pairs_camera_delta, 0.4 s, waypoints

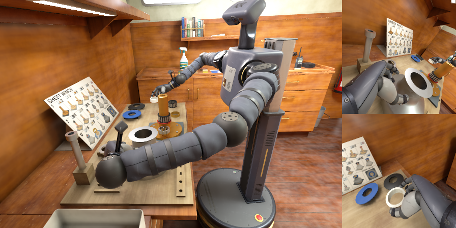R -109 -112 1235, -47 84 -27, -75 -23 62, 39, tips 15 9 124, 15 83 126, 7 43 66, -9 40 59, -21 40 53. L -141 115 626, 43 7 90, 89 16 -44, 44, tips 15 -6 125, 15 -87 126, 6 -43 74, -10 -40 66, -21 -40 59. Base. Camera 510, -4 -90 -43

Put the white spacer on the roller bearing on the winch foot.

R: position x=+9 y=-16 z=-112 rotation rx=-2.3 ry=-13.4 rz=-8.2 grip=-15 thumb thumb_x=+1 thumb_y=+14 thumb_z=-1 index index_x=+1 index_y=-14 index_z=-1 middle middle_x=+0 middle_y=+1 middle_z=-2 ring ring_x=-1 ring_y=+1 ring_z=-2 little little_x=+0 little_y=+1 little_z=-2 | L: position x=+0 y=+0 z=+0 grip=-1 thumb thumb_x=+0 thumb_y=+1 thumb_z=+0 index index_x=+0 index_y=+0 index_z=+0 middle middle_x=+0 middle_y=+0 middle_z=+0 ring ring_x=+0 ring_y=+0 ring_z=+0 little little_x=+0 little_y=+0 little_z=+0 | base forward=+0 left=+0 turn_left=+0.0
